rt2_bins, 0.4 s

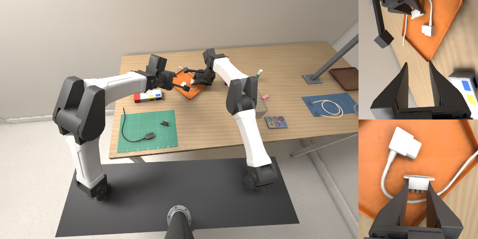R 657 -121 22, 32 22 -92, 95 -10 31, 29. L 550 -5 144, 70 -25 -66, -62 23 -75, 34. Camera 19 -3 688, 48 -2 -87, -5 -100 0

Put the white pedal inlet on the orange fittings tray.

0 129 129 128 129 127 128 190 128 128 128 128 128 128 138
